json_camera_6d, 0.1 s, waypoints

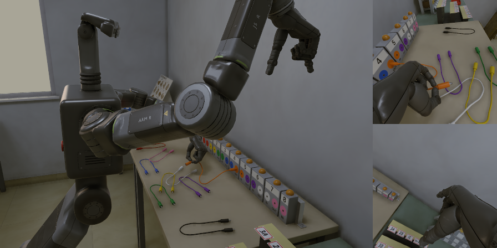R 249 -131 692, 0 95 30, 94 -10 32, 72, tips 15 -12 123, 15 106 124, 6 44 74, -10 40 66, -21 39 60. L 23 187 1372, -34 94 -1, -70 -25 67, 0, tips 18 -38 106, 19 -55 108, 6 -45 63, -10 -43 56, -22 -41 51. Base. Camera 652, 1 -95 -30
{"right": {"position": [0.249, -0.131, 0.692], "rotation": [-0.329, -0.285, 0.900, 0.944, -0.096, 0.315], "gripper": 0.072, "thumb": [0.015, -0.012, 0.123], "index": [0.015, 0.106, 0.124], "middle": [0.006, 0.044, 0.074], "ring": [-0.010, 0.040, 0.066], "little": [-0.021, 0.039, 0.060]}, "left": {"position": [0.023, 0.187, 1.372], "rotation": [-0.631, -0.237, -0.739, -0.696, -0.249, 0.674], "gripper": 0.000, "thumb": [0.018, -0.038, 0.106], "index": [0.019, -0.055, 0.108], "middle": [0.006, -0.045, 0.063], "ring": [-0.010, -0.043, 0.056], "little": [-0.022, -0.041, 0.051]}, "base": [0.000, 0.000, 0.000]}

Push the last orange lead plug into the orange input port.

{"right": {"position": [0.250, -0.131, 0.692], "rotation": [-0.329, -0.286, 0.900, 0.944, -0.095, 0.315], "gripper": 0.072, "thumb": [0.015, -0.012, 0.123], "index": [0.016, 0.106, 0.124], "middle": [0.006, 0.043, 0.075], "ring": [-0.009, 0.040, 0.067], "little": [-0.022, 0.039, 0.061]}, "left": {"position": [0.037, 0.193, 1.351], "rotation": [-0.298, -0.162, -0.941, -0.935, -0.150, 0.322], "gripper": 0.000, "thumb": [0.019, -0.046, 0.102], "index": [0.020, -0.047, 0.104], "middle": [0.006, -0.045, 0.063], "ring": [-0.010, -0.043, 0.056], "little": [-0.022, -0.041, 0.051]}, "base": [0.001, -0.001, 0.000]}
